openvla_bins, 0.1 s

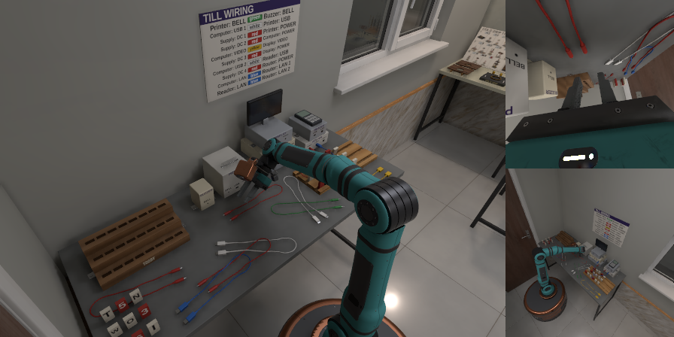R -37 114 1271, -57 82 6, 65 49 -58, 30. Camera 1807, 0 -77 -64

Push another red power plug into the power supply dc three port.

126 129 129 128 128 128 69
